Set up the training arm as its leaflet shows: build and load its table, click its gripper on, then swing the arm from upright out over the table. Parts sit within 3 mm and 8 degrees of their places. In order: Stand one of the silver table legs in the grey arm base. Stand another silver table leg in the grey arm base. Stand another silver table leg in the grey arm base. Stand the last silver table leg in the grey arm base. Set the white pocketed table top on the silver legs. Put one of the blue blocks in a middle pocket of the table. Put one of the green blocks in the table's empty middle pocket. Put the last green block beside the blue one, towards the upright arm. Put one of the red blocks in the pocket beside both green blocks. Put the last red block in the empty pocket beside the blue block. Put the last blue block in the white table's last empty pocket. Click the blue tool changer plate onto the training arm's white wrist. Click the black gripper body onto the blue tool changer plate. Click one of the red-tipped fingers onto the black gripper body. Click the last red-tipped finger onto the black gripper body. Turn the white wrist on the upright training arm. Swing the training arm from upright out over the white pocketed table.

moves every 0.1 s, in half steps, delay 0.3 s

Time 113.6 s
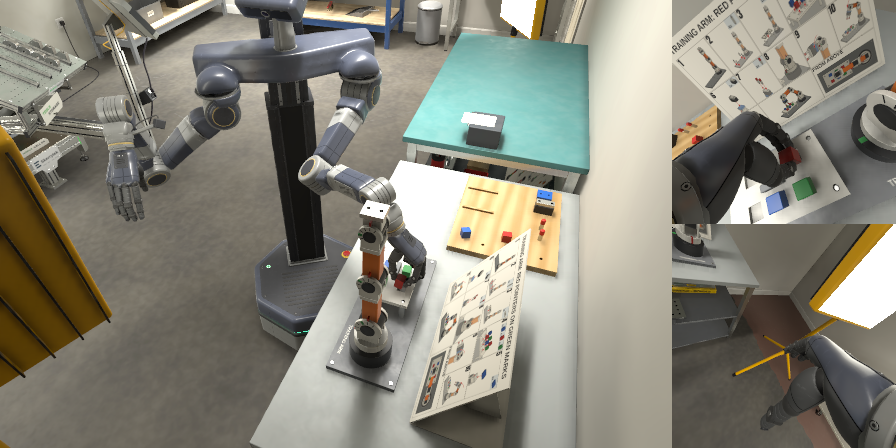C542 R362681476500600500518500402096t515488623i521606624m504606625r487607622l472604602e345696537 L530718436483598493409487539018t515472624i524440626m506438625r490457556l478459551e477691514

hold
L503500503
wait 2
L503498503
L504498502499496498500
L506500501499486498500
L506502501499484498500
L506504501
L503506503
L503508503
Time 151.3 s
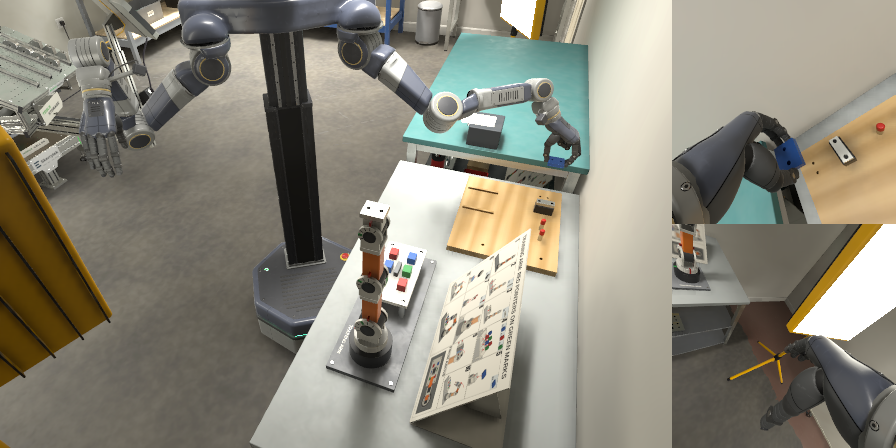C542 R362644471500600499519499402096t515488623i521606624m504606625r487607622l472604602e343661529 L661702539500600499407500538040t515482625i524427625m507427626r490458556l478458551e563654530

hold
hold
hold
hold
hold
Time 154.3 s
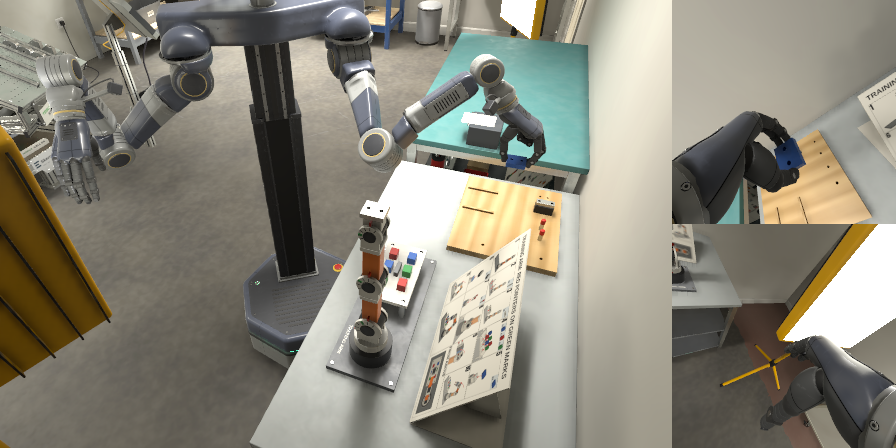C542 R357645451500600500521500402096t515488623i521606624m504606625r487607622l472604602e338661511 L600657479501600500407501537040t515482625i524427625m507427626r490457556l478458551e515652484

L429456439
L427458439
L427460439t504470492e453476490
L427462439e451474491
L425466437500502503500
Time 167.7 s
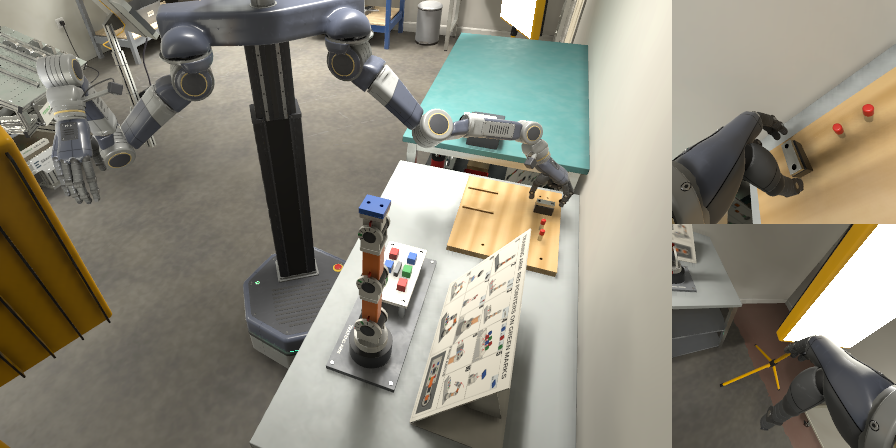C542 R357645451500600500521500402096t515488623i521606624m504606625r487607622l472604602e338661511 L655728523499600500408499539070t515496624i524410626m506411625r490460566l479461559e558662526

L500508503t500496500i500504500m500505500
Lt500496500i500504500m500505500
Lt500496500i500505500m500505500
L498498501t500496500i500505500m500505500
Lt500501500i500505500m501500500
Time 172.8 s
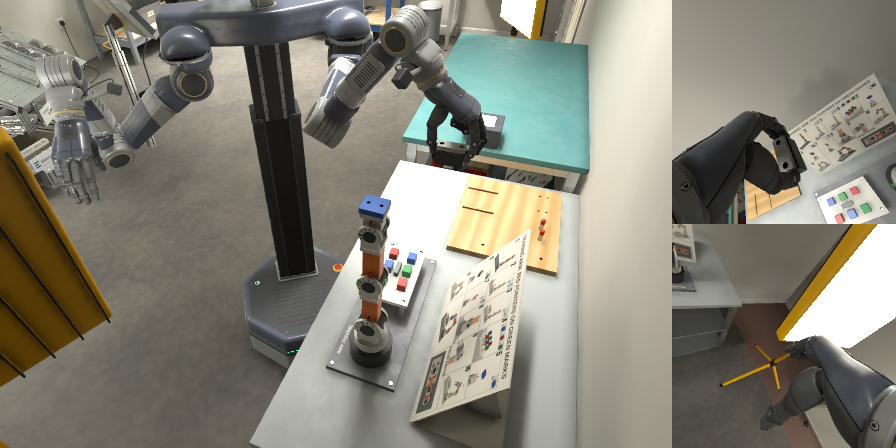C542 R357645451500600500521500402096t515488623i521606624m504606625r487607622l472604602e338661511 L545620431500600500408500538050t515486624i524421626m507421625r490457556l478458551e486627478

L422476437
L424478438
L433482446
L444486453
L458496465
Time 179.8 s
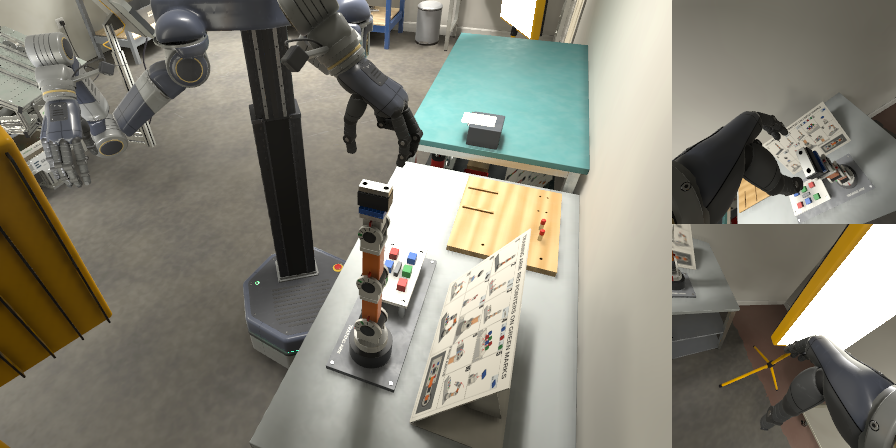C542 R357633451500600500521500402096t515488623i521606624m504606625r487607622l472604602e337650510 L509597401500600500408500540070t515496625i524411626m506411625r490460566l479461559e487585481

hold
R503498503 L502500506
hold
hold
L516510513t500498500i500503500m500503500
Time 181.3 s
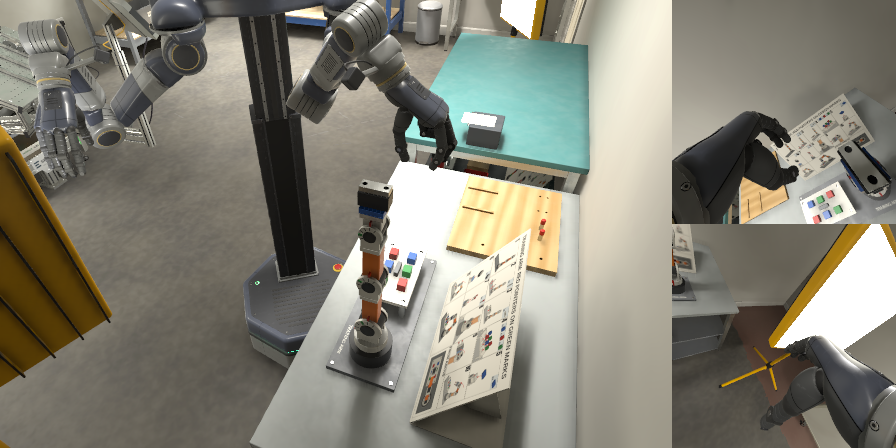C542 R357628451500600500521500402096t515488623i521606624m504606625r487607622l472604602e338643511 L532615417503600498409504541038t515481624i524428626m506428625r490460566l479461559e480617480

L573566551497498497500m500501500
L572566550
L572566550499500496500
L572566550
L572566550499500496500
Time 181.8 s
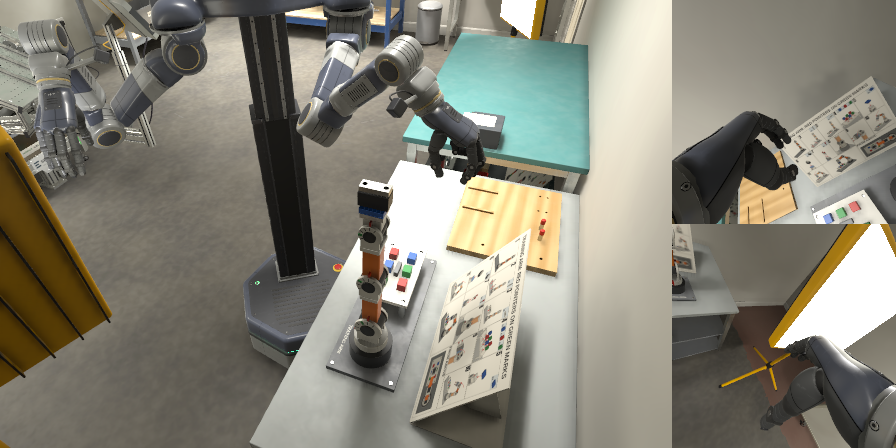C542 R357628451500600500521500402096t515488623i521606624m504606625r487607622l472604602e338643511 L550632429506600497409507540033t516477624i524429626m506429625r490460566l478461560e483631484

L572566550
L570566551497498497500
L571566553497498497500e523538525
L572566550499500496500e523532525
L572564550
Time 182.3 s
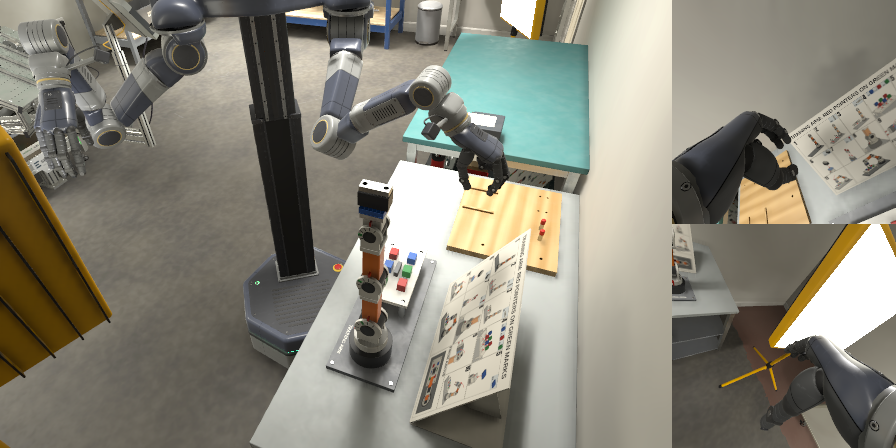C542 R357628451500600500521500402096t515488623i521606624m504606625r487607622l472604602e338643511 L571652443509599496409510540033t516477624i524429626m506429625r490460566l478461560e491648492

L572566550497500497500
L572568550497498497500
L572566550497498497500
L572566550497500497500
L570566551499500496500
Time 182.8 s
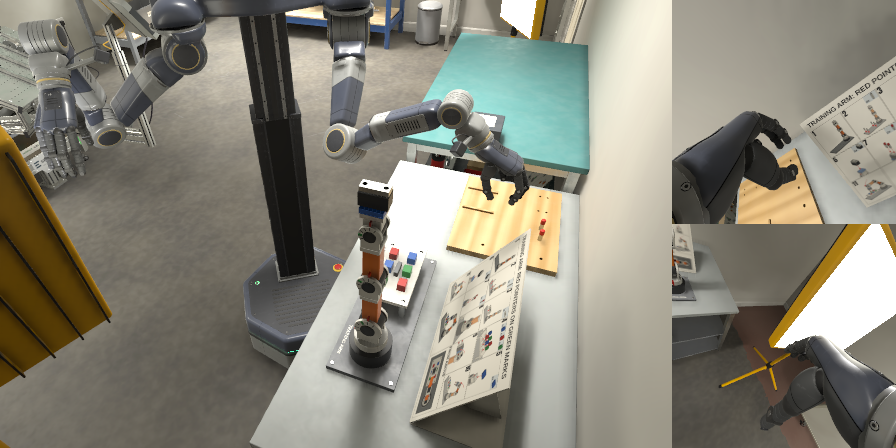C542 R357628451500600500521500402096t515488623i521606624m504606625r487607622l472604602e338643511 L591670456512599495409513539033t516477624i524429626m506429625r490460566l478461560e498657500

L569566550499500496500
L570566551497500497500
L572566550497500497500
L570566548499500496500e540504511
L570566548498500494500e543500511
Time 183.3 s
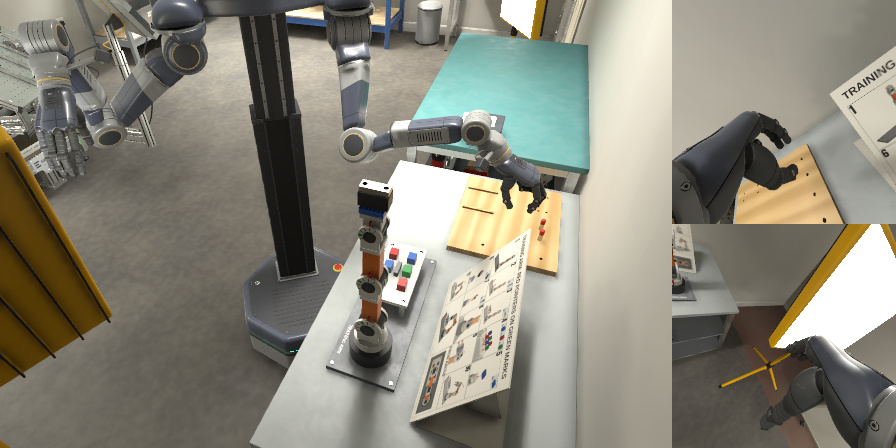C542 R357628451500600500521500402096t515488623i521606624m504606625r487607622l472604602e338643511 L610689469515599494409516539033t516477624i524429626m506429625r490460566l478461560e508662506

L570564548
L570564548499500496500
L569564547498500494500
L564562543
L554558538
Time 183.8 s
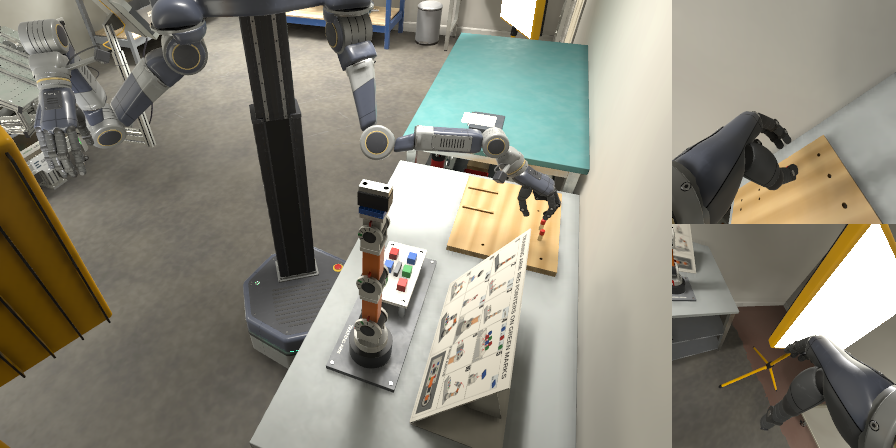C542 R357628451500600500521500402096t515488623i521606624m504606625r487607622l472604602e338643511 L630707482518598493410519539033t516477624i524429626m506429625r490460566l478461560e522661510

L536548525497500497500
L517534512
L505516503500500497500
hold
hold
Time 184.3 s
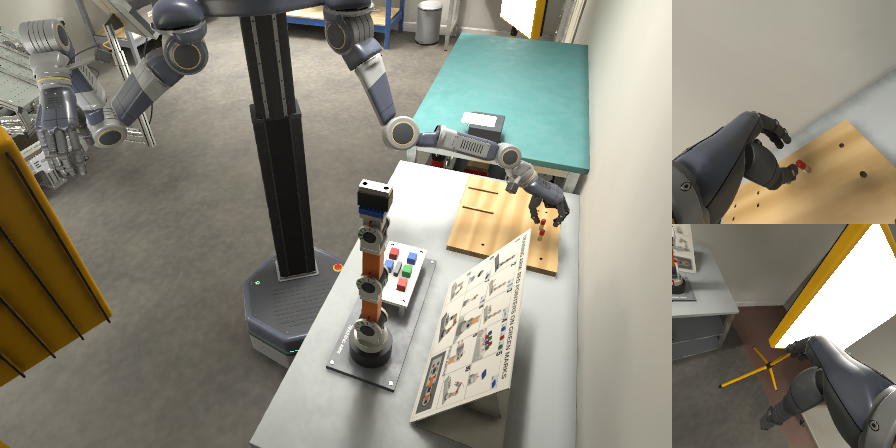C542 R357628451500600500521500402096t515488623i521606624m504606625r487607622l472604602e338643511 L642721491519598491410521538033t516477624i524429626m506429625r490460566l478461560e534659516

L500498500
L500500500
hold
hold
hold
hold
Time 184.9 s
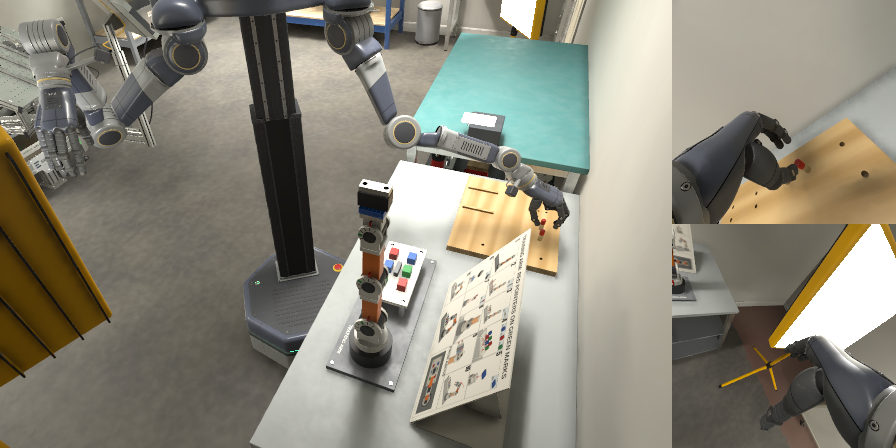C542 R357628451500600500521500402096t515488623i521606624m504606625r487607622l472604602e338643511 L642722490520598492410522538033t516477624i524429626m506429625r490460566l478461560e535659517

L498498501
L496498498
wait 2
L497502505500500503500t499499500i500503500m500502500
L494506505t499496500i500505500m500505500
L497512505
L497518503t500498500i500502500m500501500r500500499l501500499
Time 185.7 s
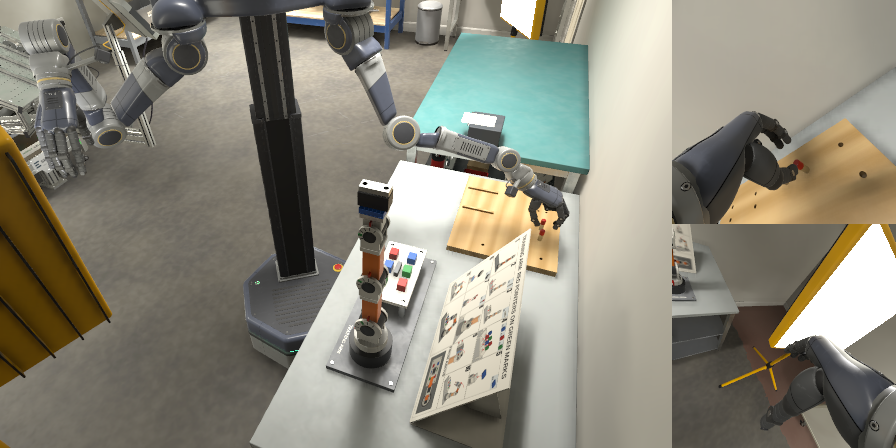C542 R357628451500600500521500402096t515488623i521606624m504606625r487607622l472604602e338643511 L642722490520598491410522538033t516477624i524429626m506429625r490460566l478461560e535659516

L500528503t500498500i500502500m500501500r500500498l501500498
L500534503i499500500r499500500l501500500
L498528501r500500501l500500501
L498518501r500500501l500500501
hold
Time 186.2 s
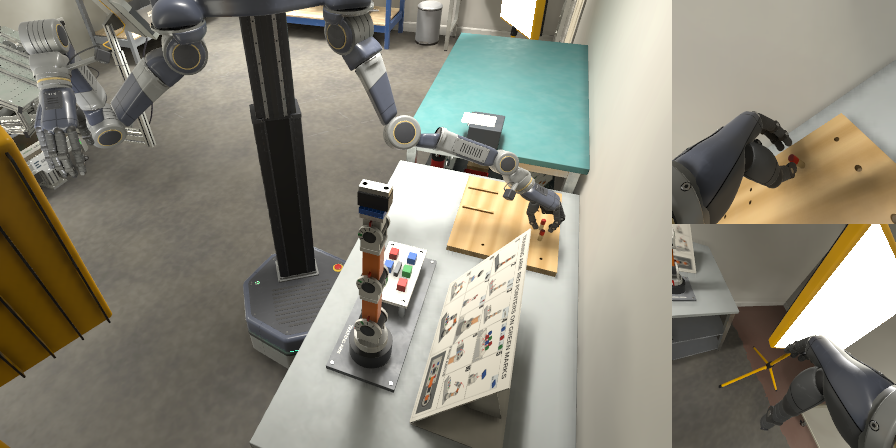C542 R357628451500600500521500402096t515488623i521606624m504606625r487607622l472604602e338643511 L641727491519598491410521538025t515474624i524434626m506433625r490460565l479461559e536660518

Li501500500
hold
hold
Lt500496500i500505500m500504500
Lt500495500i500506500m500505500
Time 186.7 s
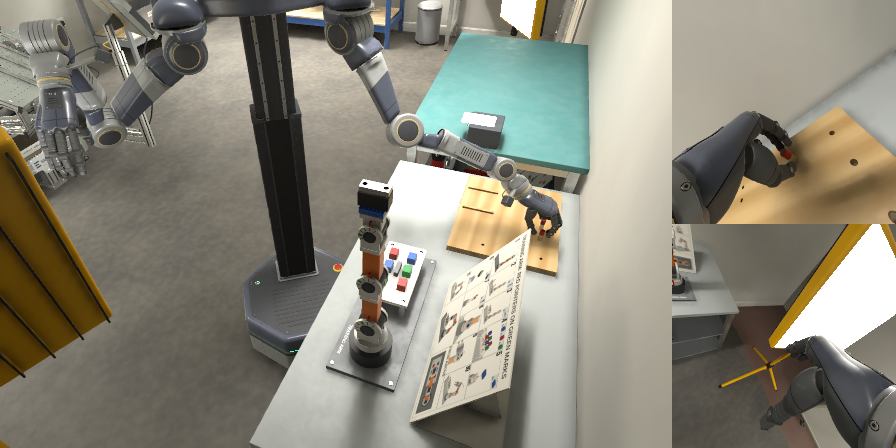C542 R357628451500600500521500402096t515488623i521606624m504606625r487607622l472604602e338643511 L641731491519598491410521538023t515472624i524434626m506434625r490460566l479461560e537659519

Lt500495500i500506500m500505500
Lt500496500i500506500m500505500
Lt500496500i500506500m500505500
Lt500496500i500507500m500505500
Lt500501500i500507500m500501500
Lt500496499i499502499m500502499r500500499
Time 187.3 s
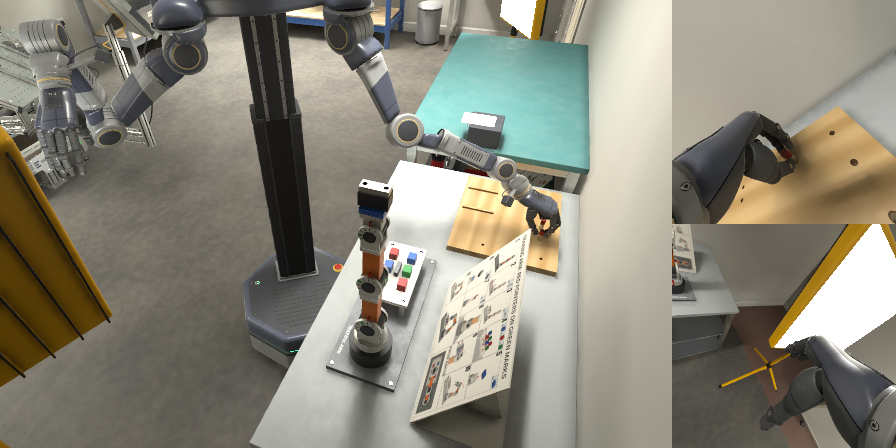C542 R357628451500600500521500402096t515488623i521606624m504606625r487607622l472604602e338643511 L641731491519598491410521538010t515467624i524442626m506441626r490460566l479461560e537659519

Lt501491497i498502498m500504497r500500497l500500497
Lt501489497l501500497
Lt501491498r500500497
Lt500493498i500503499m499505499r500500497l501500498
Li500504499l500500498
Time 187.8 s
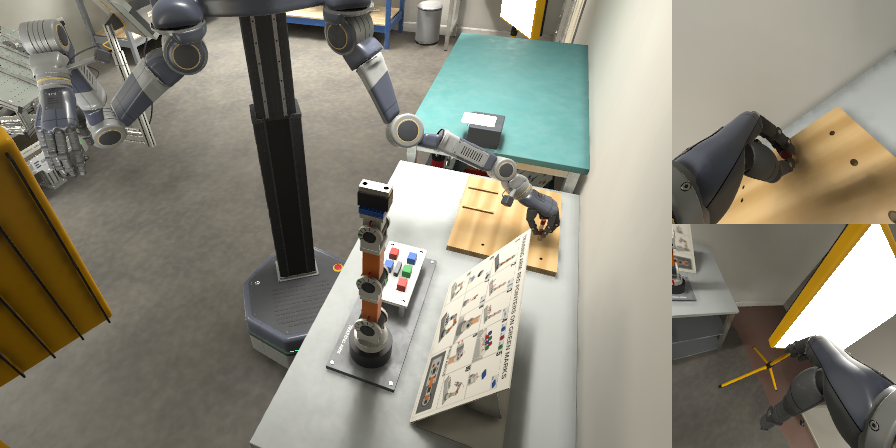C542 R357628451500600500521500402096t515488623i521606624m504606625r487607622l472604602e338643511 L641731491519598491410521538006t515466625i524447626m506442625r490460565l479461559e537659519

Lr500500497l500500498
Lm500505498r500500497l500500498
L501496502
L498482501
L497462500t500492498i499502499r500499499l500499499
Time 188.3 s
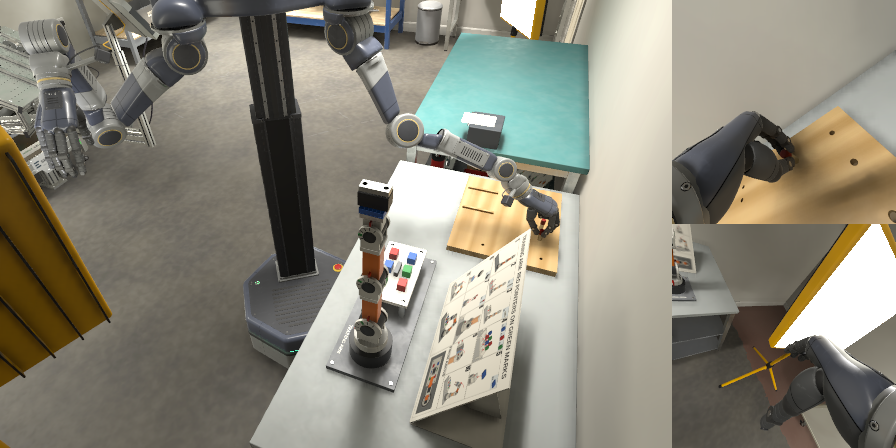C542 R357628451500600500521500402096t515488623i521606624m504606625r487607622l472604602e338643511 L641731491519598491410521538005t515465624i524447625m506442626r490460560l479461555e537659519

L481444490
L464430478500502500500e448512471
L447424466500506500500m500505497r499499499l500499499e438512471
L439424460500506500500t500491497i499503499m500506497e438512478
L436426457500506500500t500490497r500499499l500499499
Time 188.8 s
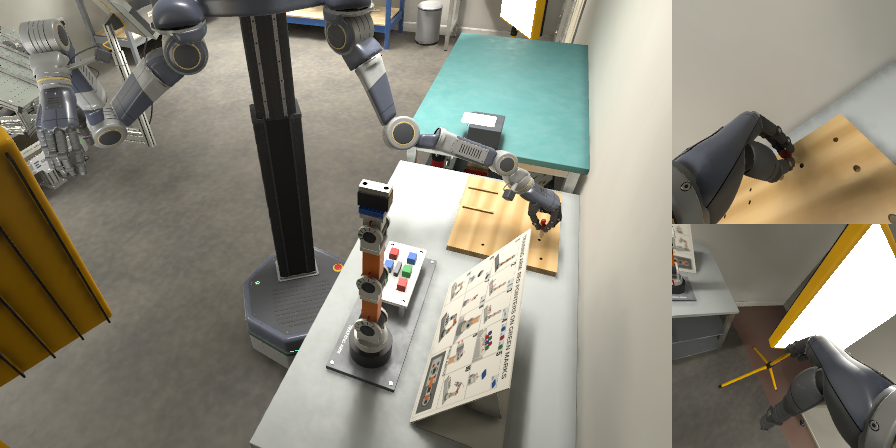C542 R357628451500600500521500402096t515488623i521606624m504606625r487607622l472604602e338643511 L639724490519598491410521538005t515465624i524447625m506442626r490460558l479460553e533661517

L435428455501506502500r500499499l500499499
L434430454500506503500
L432432455500506503500r500499499
L432430455500508500500
L432430452500508500500
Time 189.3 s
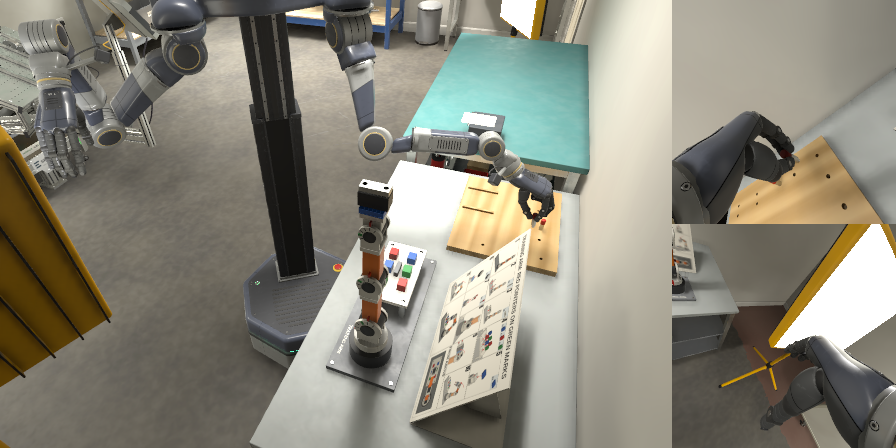C542 R357628451500600500521500402096t515488623i521606624m504606625r487607622l472604602e338643511 L623703478520598491412522543005t515465624i523446625m506442625r490458557l478458552e516664511

L432430452501506502500
L434430454500506503500e468488477
L434430454498508501500e470484476
L432432455501508502500
L434430454501506502500
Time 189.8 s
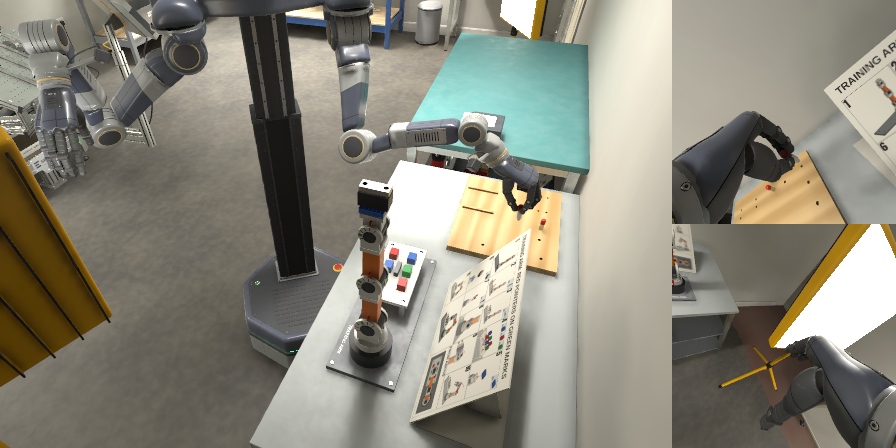C542 R357628451500600500521500402096t515488623i521606624m504606625r487607622l472604602e338643511 L603683464519598490415522548005t515465624i523446625m506442625r490458556l478458551e503664508

L434430454500506500500
L434430454500506500500
L435430455500506500500
L435430455498506501500
L435432455500508503500
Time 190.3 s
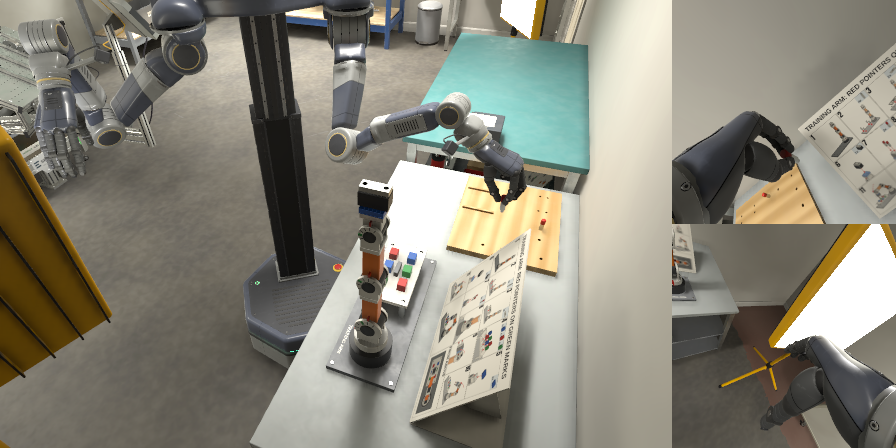C542 R357628451500600500521500402096t515488623i521606624m504606625r487607622l472604602e338643511 L584664451518598488418522553005t515465624i523446625m506442625r490458556l478458551e496659502

L435432455501508502500
L435430455500506500500e472456466
L433430456500506500500
L432430455500506500500
L435430455500506500500
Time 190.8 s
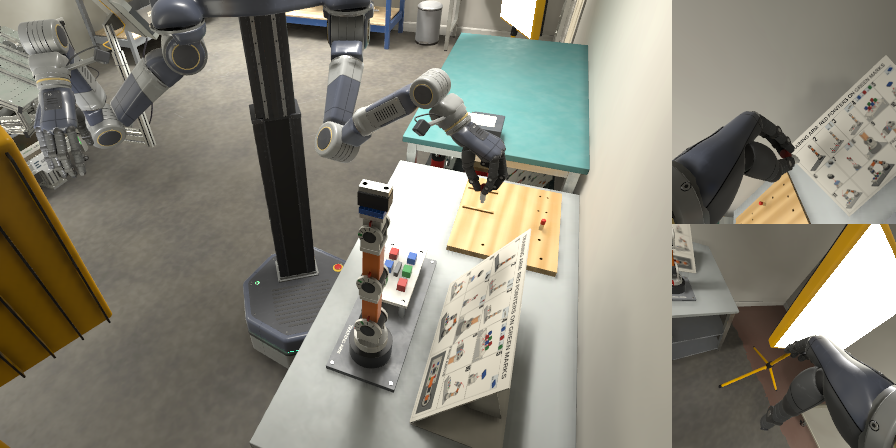C542 R357628451500600500521500402096t515488623i521606624m504606625r487607622l472604602e338643511 L568647439517598487421521558005t515465624i523446625m506442625r490458556l478458551e491652495

L435432455500508500500
L436432457500508500500
L436430457498506501500
L435430455498506501500
L435430455500506500500
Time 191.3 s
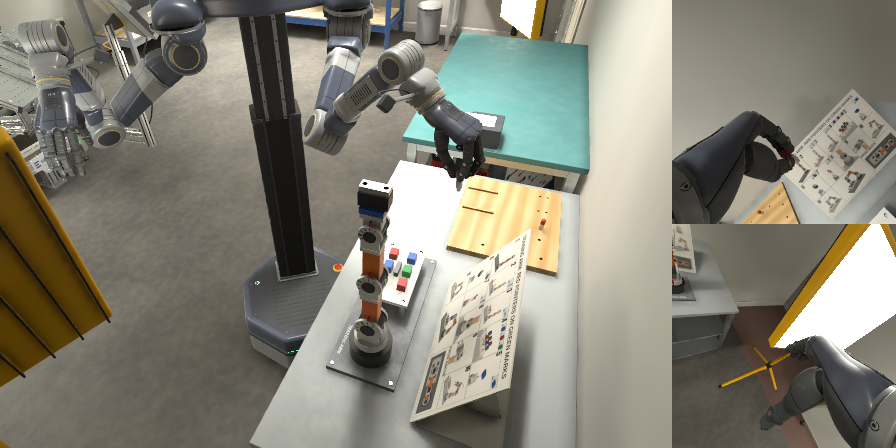C542 R357628451500600500521500402096t515488623i521606624m504606625r487607622l472604602e338643511 L549628426517598486425522562005t515465624i523446625m506442625r490458556l478458551e484639488

L433432456500506500500
L432432455498508501500t499490496i500502499m499507497e480430485
L432434455498508501500
L432440455498506501500
L440466458500506500500
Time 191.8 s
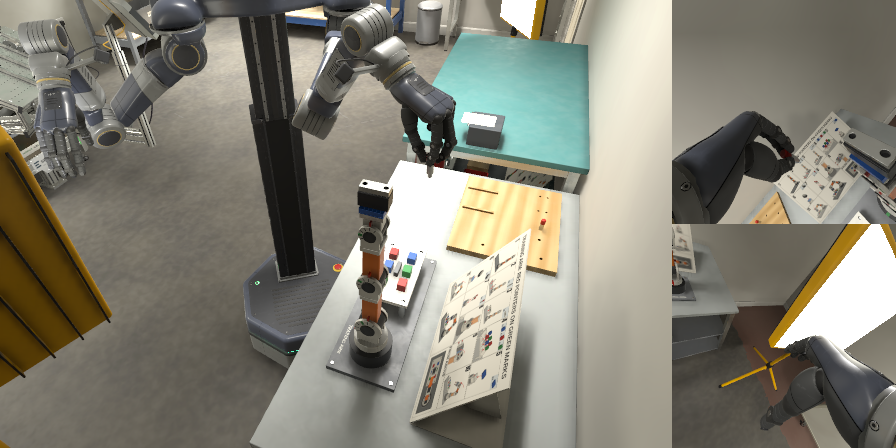C542 R357628451500600500521500402096t515488623i521606624m504606625r487607622l472604602e338643511 L529607411516598486429521567005t515465624i523446625m506442625r490458556l478458551e478619481

L449494466500506500500
L471518480
L492528494
L503522503
hold
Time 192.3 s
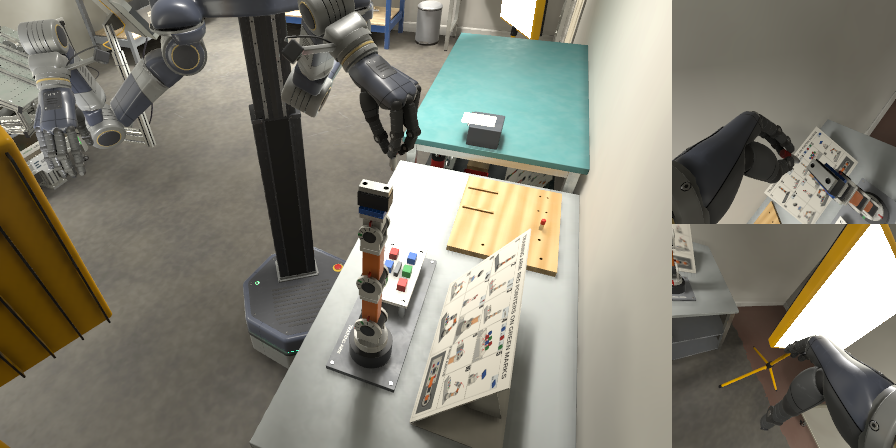C542 R357628451500600500521500402096t515488623i521606624m504606625r487607622l472604602e338643511 L513598400515598485433521571005t515464624i524446625m506442625r490458556l478458551e476609480

hold
hold
hold
hold
hold
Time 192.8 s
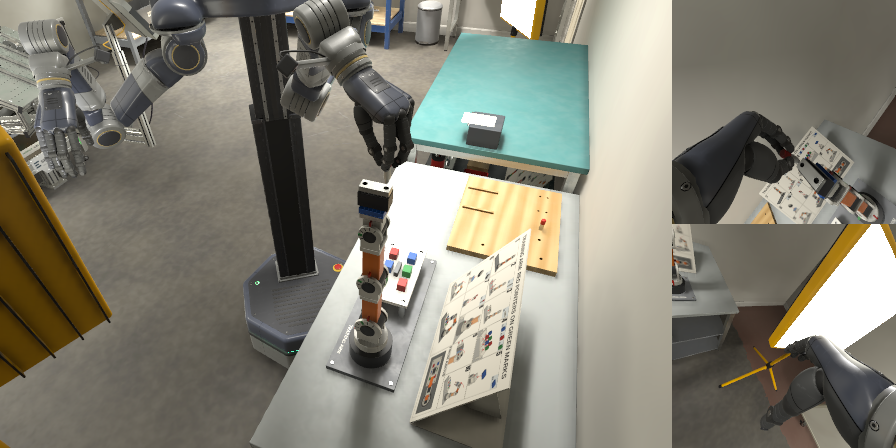C542 R357628451500600500521500402096t515488623i521606624m504606625r487607622l472604602e338643511 L512602399515598485433521571005t515464624i524446625m506442625r490458556l478458551e476612481

hold
L504498505
L505498506
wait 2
L503500503
hold
L501504502501500502500
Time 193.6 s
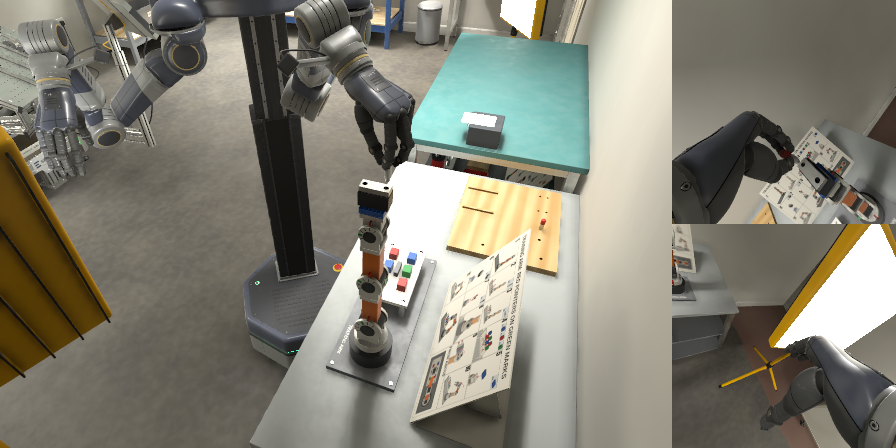C542 R357628451500600500521500402096t515488623i521606624m504606625r487607622l472604602e338643511 L512602399515598485433521571005t515464624i524446625m506442625r490458556l478458551e476612481

L500512500505500503500
L503516500508500504500
L503514500
L503512503
L501512504
L501510504
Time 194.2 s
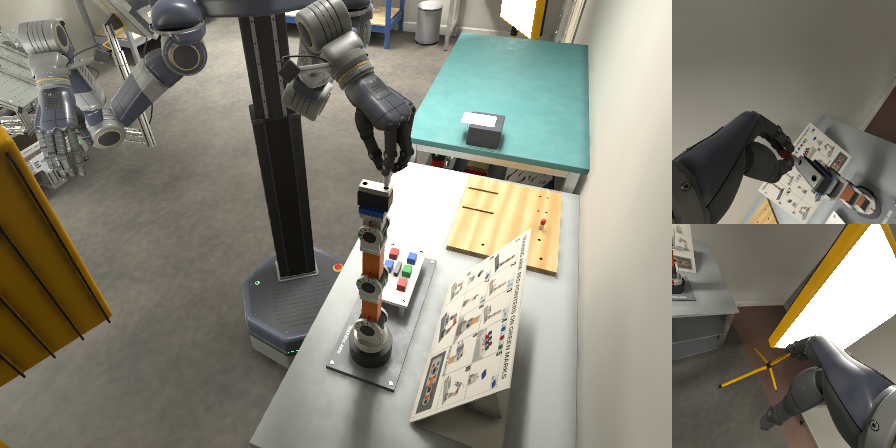C542 R357628451500600500521500402096t515488623i521606624m504606625r487607622l472604602e338643511 L512605399513599489433517572005t515464624i524446625m506442625r490458556l478458551e477611480

L503510503
L503510503
L503510503
L503510503t498491498m500508497
hold
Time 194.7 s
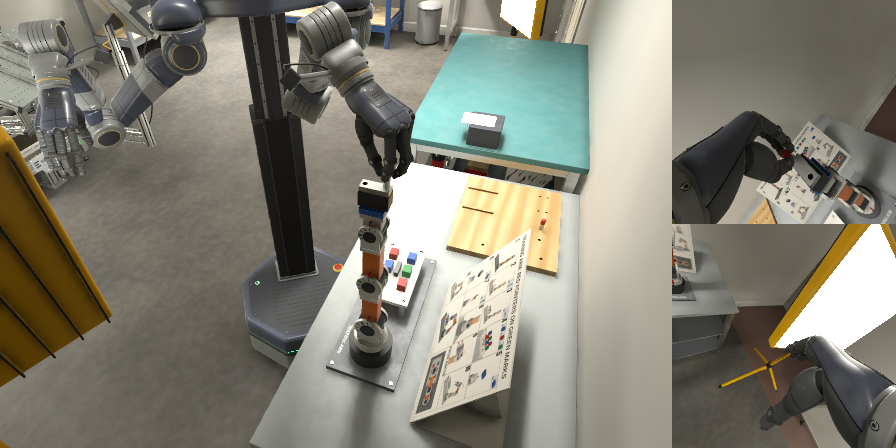C542 R357628451500600500521500402096t515488623i521606624m504606625r487607622l472604602e338643511 L512607399513598488433517572004t515464623i524446625m506442625r490458556l478458551e476614481

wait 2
Lt499494498m500506497
L503508503t500498499i500501500m500502499
Lt500501500i500499500m500499500
Lt500502500i500498500m500498500
L503504503t500503500i500496500m500497500
Lt500504500i500495500m500496500
Lt500507500i500491500m500494500r500501502l500502503
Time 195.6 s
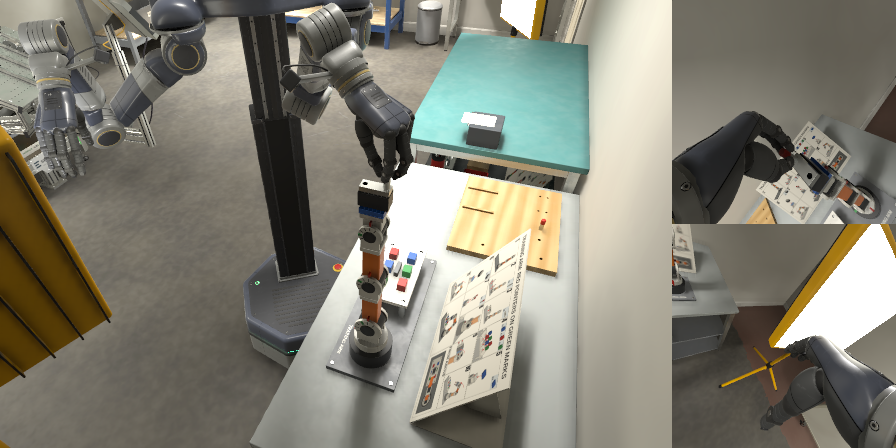C542 R357628451500600500521500402096t515488623i521606624m504606625r487607622l472604602e338643511 L512608399513598488433517572006t515464624i524446625m506441626r490458556l478458551e476614481

Lt500505500i500492500r500502506l500501503
Lr500500505l501502505
L501498504r500501503l500500503
Lr500500502l500500503
Lr500500502l500500502
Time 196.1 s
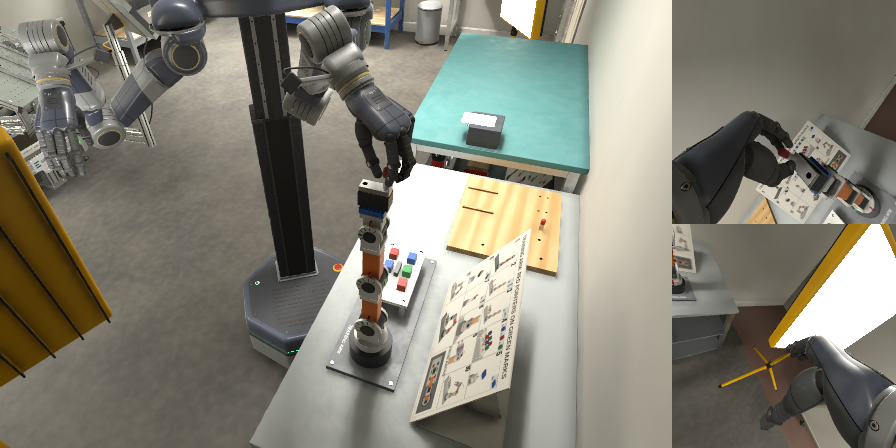C542 R357628451500600500521500402096t515488623i521606624m504606625r487607622l472604602e338643511 L512609399513599489433517572021t515471624i524437625m506434626r490459559l478459554e476615481

Lr500500502
Lr500500502
L503488503t500505500i499495500m501496499r500500502l501500501
L503470503r500500502
L503446503m500496500l500501501
L505424506r500501501l500501501e506434492
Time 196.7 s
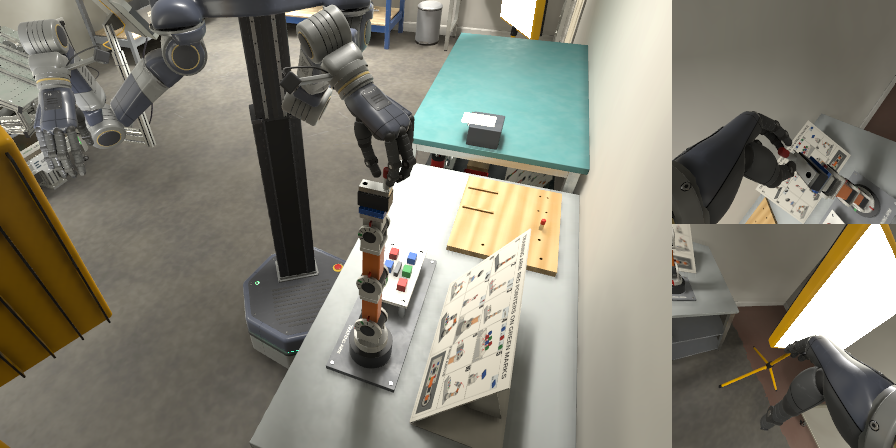C542 R357628451500600500521500402096t515488623i521606624m504606625r487607622l472604602e338643511 L512608399513599489433517572024t515473624i524433625m506433625r490459565l478460558e476614481

L522428521500496500500
L550456542498492501500
L571494555498488501500
L578532558500488500500
L575556557500488500500
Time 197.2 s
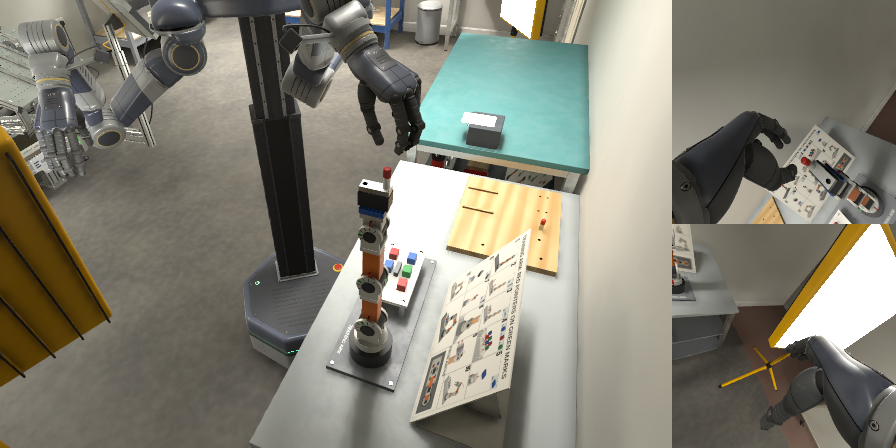C542 R357628451500600500521500402096t515488623i521606624m504606625r487607622l472604602e338643511 L517592403513599489430517570032t515477624i523429625m506429625r490460566l478461560e478603479

L571564555499488498500
L568566555500488497500e509566511
L568568555502488499500
L568568555500488500500
L570568554500488500500
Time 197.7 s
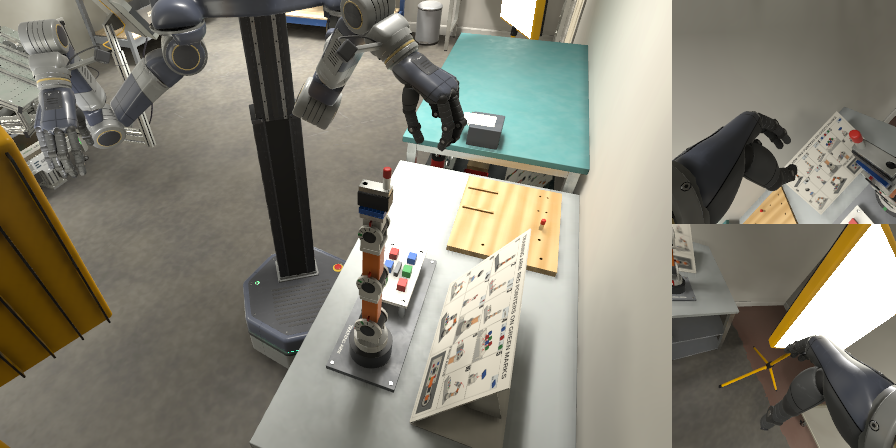C542 R357628451500600500521500402096t515488623i521606624m504606625r487607622l472604602e338643511 L535604416514598489424518562032t515477624i523429625m506429625r490460566l478461560e481617480

L570568554500488500500
L570568554500488500500
L567568554500488500500
L567568554500488500500
L567568554499488498500
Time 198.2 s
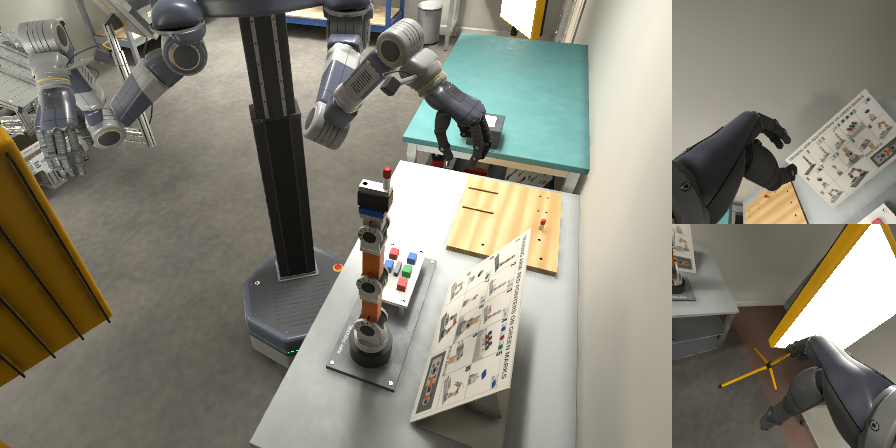C542 R357628451500600500521500402096t515488623i521606624m504606625r487607622l472604602e338643511 L553623431516598491417518553032t515477624i523429625m506429625r490460566l478461560e486634484

L570568554499488498500e517542527
L570568554500488500500
L567568554500488500500
L567568554499488498500
L568568555499488498500
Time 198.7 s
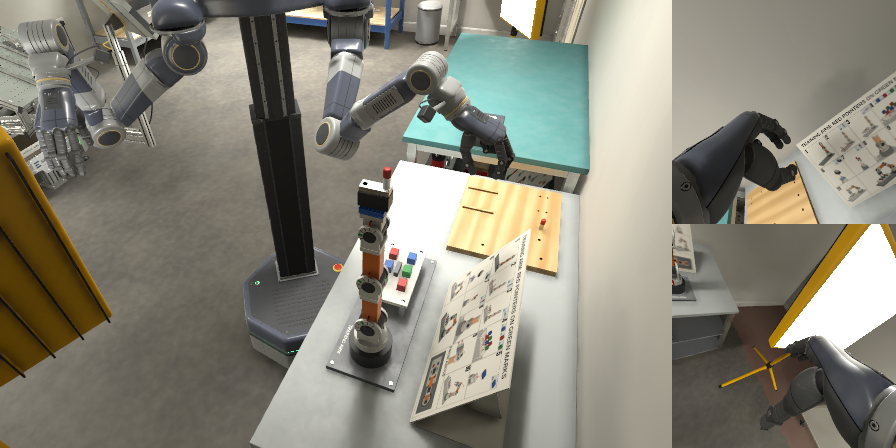C542 R357628451500600500521500402096t515488623i521606624m504606625r487607622l472604602e338643511 L573644446517598492411519542032t515477624i523429625m506429625r490460566l478461560e493649493

L568568555499488498500
L569568552500488500500
L567568551500488500500
L566570552499488498500
L567570554499488498500
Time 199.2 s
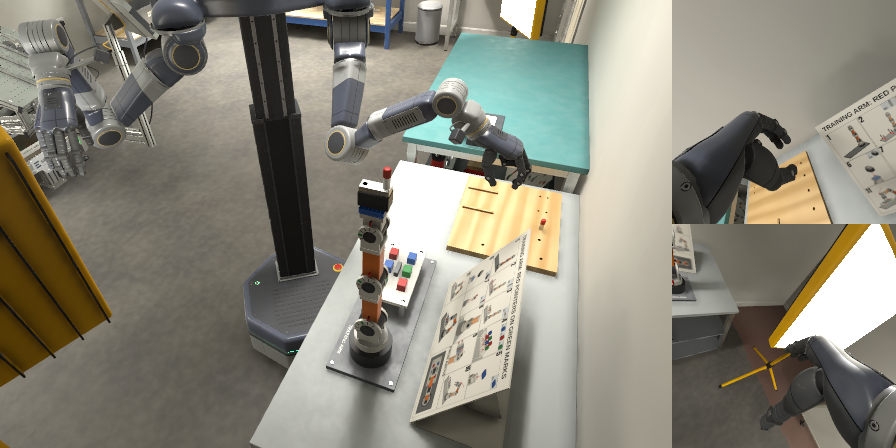C542 R357628451500600500521500402096t515488623i521606624m504606625r487607622l472604602e338643511 L590661459518598494408519533032t515477624i523429625m506429625r490460566l478461560e498657500

L567568554499488498500e523510515
L567568554499488498500
L567568554499488498500
L567568554499488498500
L567568554500488497500
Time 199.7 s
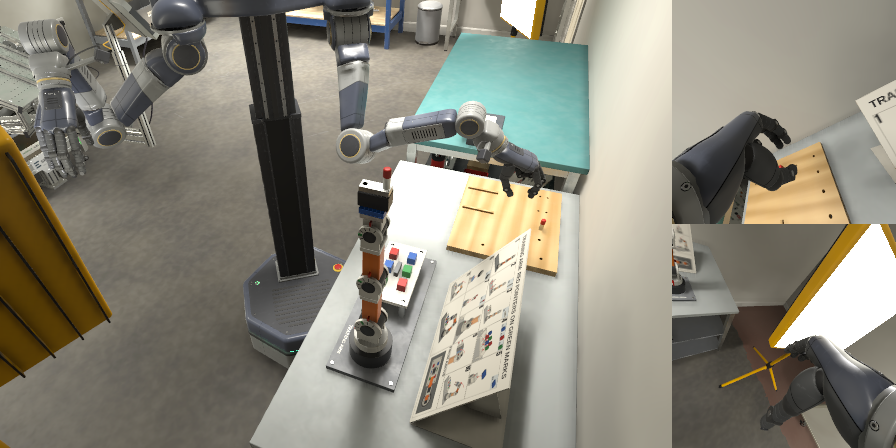C542 R357628451500600500521500402096t515488623i521606624m504606625r487607622l472604602e338643511 L610682475519598496404520521032t515477624i523429625m506429625r490460566l478461560e506662507

L567568551500488497500
L567568551499488498500
L566566552499490498500
L566568552500490497500
L563566549500490497500
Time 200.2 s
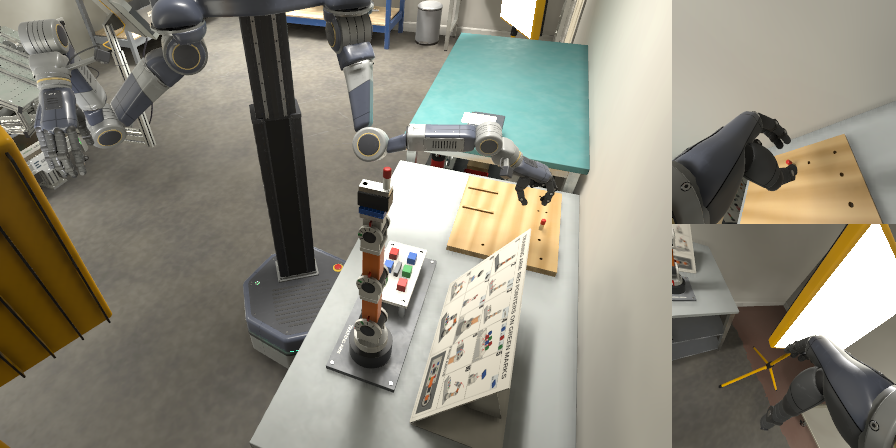C542 R357628451500600500521500402096t515488623i521606624m504606625r487607622l472604602e338643511 L629701489520598497403520510032t515477624i523429625m506429625r490460566l478461560e517662509

L560562544499490498500
L545552533499492498500
L526540520
L512524508502498499500
L503510503
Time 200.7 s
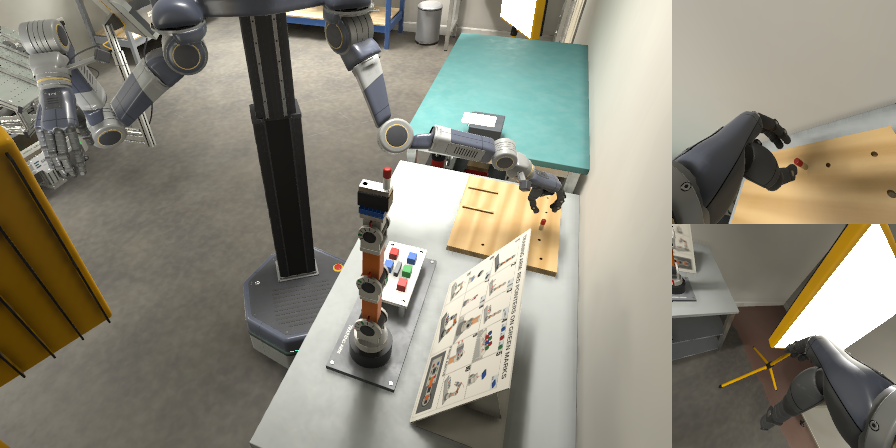C542 R357628451500600500521500402096t515488623i521606624m504606625r487607622l472604602e338643511 L644719501521598499402521501032t515477624i523429625m506429625r490460566l478461560e533658513

hold
hold
hold
hold
hold
hold
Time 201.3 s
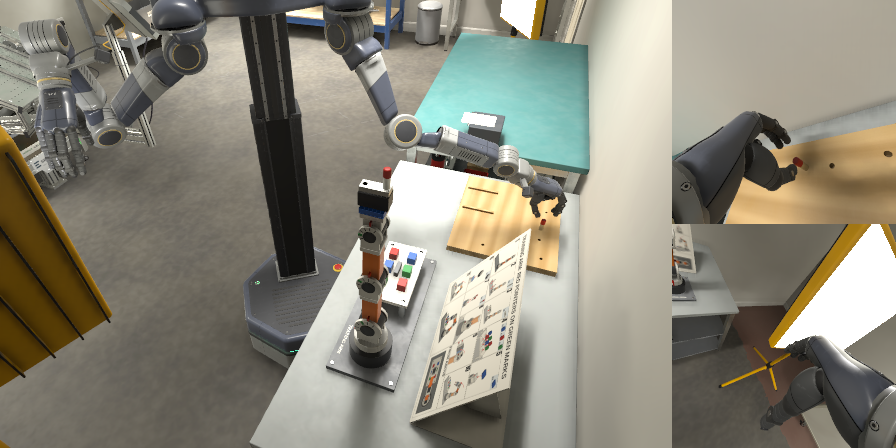C542 R357628451500600500521500402096t515488623i521606624m504606625r487607622l472604602e338643511 L646723502521598500402521500032t515477624i523429625m506429625r490460566l478461560e535658514

L498500501
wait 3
L500508503t500496500i500504500m500505500
L498520504499500498500
L498528504i500504500m500505500
L498534501t500497500i500505500m500505500
L500528500t500497500m500505500
L498518501i500505500m500505500
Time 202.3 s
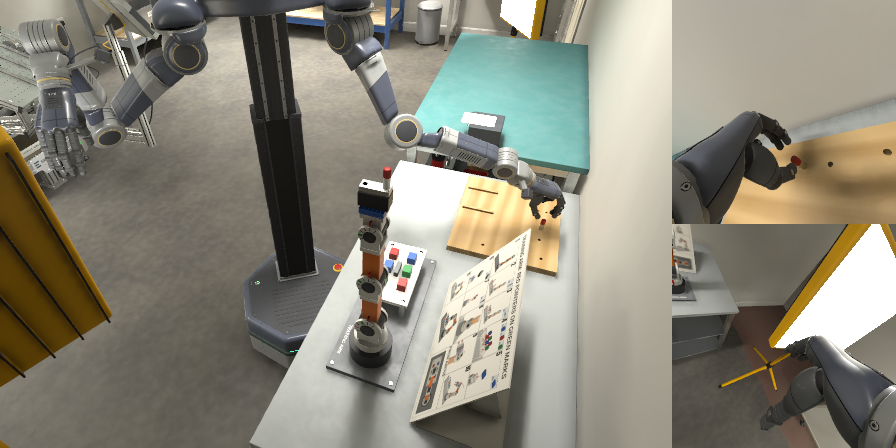C542 R357628451500600500521500402096t515488623i521606624m504606625r487607622l472604602e338643511 L646725502522598499402522500027t515474624i523432625m506433625r490460566l478461560e536658515

L500508503t500497500i500505500m500505500
Lt500497500i500505500m500505500
Lt500497500i500505500m500505500
Lt500497501i500505500m500505500
Lt500497501i500505500m500505500
